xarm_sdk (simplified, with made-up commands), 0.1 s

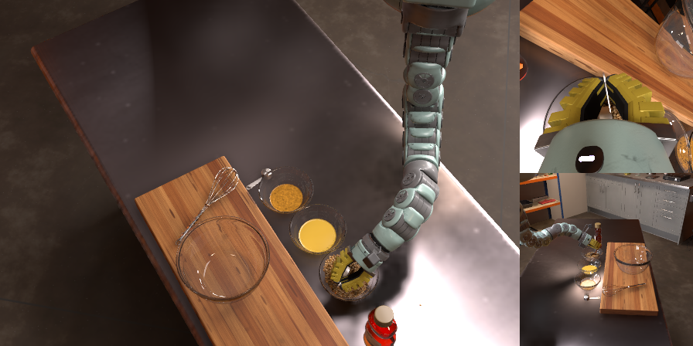R 672 -115 85, 57 -60 -56, -33 -79 52, 0. Camera 1414 -54 1635, -53 -16 -83, -20 98 -6
arm.set_servo_cartesian([672.3, -115.2, 84.5, 137.0, -40.3, 8.6])
arm.set_gripper_position(4)

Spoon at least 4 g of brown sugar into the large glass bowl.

arm.set_servo_cartesian([673.8, -110.6, 81.9, 127.2, -34.5, 14.6])
